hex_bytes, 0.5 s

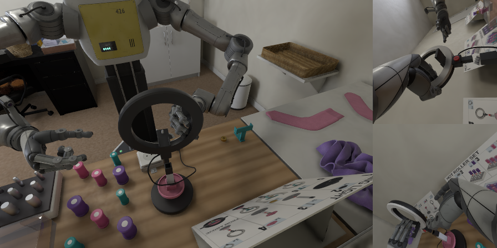R -251 313 287, 97 9 22, 22 0 -98, 40, tips 12 12 134, 16 90 136, 7 47 80, -11 43 71. L -4 345 351, 22 1 -98, 80 57 19, 20, tips 15 -31 134, 22 -67 135, 7 -68 135, -11 -72 131. Base. Camera 1405, -2 66 75, 100 3 0

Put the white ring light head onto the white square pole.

8008008008008008009D980080080080080080080080080080080080083C82080F8237CD84CF52800800800800800800800800800800800800800800800
